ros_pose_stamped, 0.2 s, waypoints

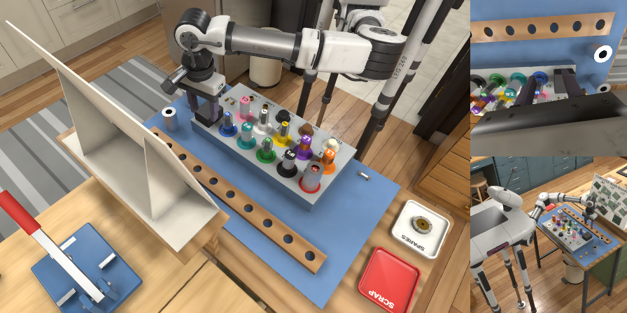R 758 -128 1014, 0 1 -100, 17 -98 -1, 51. Base. Camera 1123 299 1572, -45 -39 -80, -66 75 0
pose: {position: {x: 0.7576, y: -0.1282, z: 1.0139}, orientation: {x: -0.996, y: -0.087, z: 0.002, w: 0.004}}
gripper: {position: 0.0512}
base: {forward: 0.0000, left: 0.0000, turn_left: 0.000}

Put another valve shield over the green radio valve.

pose: {position: {x: 0.7660, y: -0.1797, z: 0.9919}, orientation: {x: -0.996, y: -0.086, z: 0.000, w: 0.002}}
base: {forward: -0.0001, left: -0.0002, turn_left: 0.000}
